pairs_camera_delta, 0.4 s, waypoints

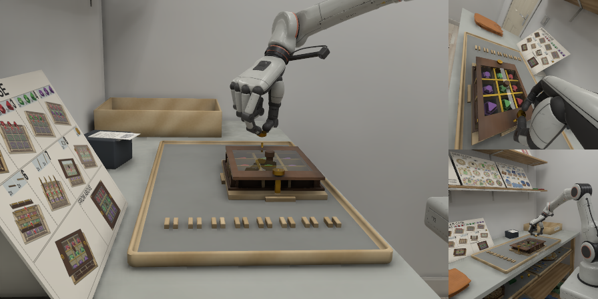R 89 -39 1169, -5 97 22, -65 14 -75, 7, tips 24 46 155, 25 83 158, 9 64 89, -15 61 80, -32 60 72. Base. Camera 332, 2 -97 -23

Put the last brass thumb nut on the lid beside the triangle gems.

position x=-5 y=+7 z=+16 rotation rx=+0.3 ry=-3.2 rz=-1.2 grip=-7 thumb thumb_x=+0 thumb_y=+6 thumb_z=-2 index index_x=+1 index_y=-6 index_z=-3 middle middle_x=+0 middle_y=+0 middle_z=+0 ring ring_x=+0 ring_y=+0 ring_z=+0 little little_x=+1 little_y=-1 little_z=+1 | base forward=+0 left=+0 turn_left=+0.0
